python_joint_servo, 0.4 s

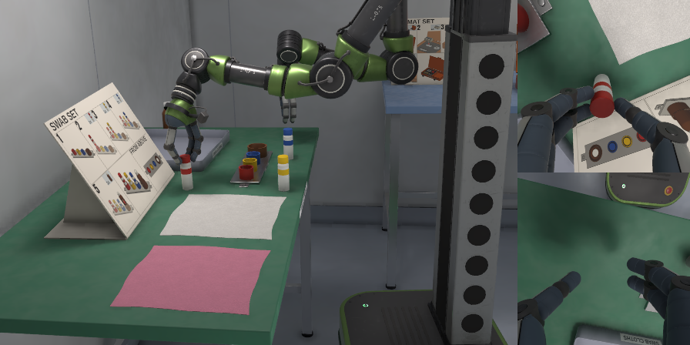R joints -12 -10 120 -42 -106 -102, 394 -229 89, 0 0 -100, -18 98 0, 53, tips 0 -36 145, 12 35 146, -12 35 146. L joints -11 27 73 -35 -81 -117, 663 169 89, 0 0 -100, 62 78 0, 23, tips 0 20 146, 12 -20 147, -12 -20 147. Torso joints 666. Base. Camera 408 1756 595, 4 -94 -33, -100 -3 -4
right.servo_j([-0.202, -0.181, 2.097, -0.732, -1.844, -1.779])
right.gripper.move(0.053)
right.move_thumb(0.000, -0.036, 0.145)
right.move_index(0.012, 0.035, 0.146)
right.move_middle(-0.012, 0.035, 0.146)
left.servo_j([-0.197, 0.470, 1.278, -0.616, -1.414, -2.047])
left.gripper.move(0.023)
left.move_thumb(0.000, 0.020, 0.146)
left.move_index(0.012, -0.020, 0.147)
left.move_middle(-0.012, -0.020, 0.147)
torso.move(0.666)
base.move(0.000, 0.000, 0.000)

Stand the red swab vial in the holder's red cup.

right.gripper.move(0.054)
left.servo_j([-0.196, 0.471, 1.292, -0.614, -1.426, -2.057])
left.gripper.move(0.004)
left.move_thumb(0.000, 0.008, 0.141)
left.move_index(0.012, -0.010, 0.144)
left.move_middle(-0.012, -0.011, 0.144)
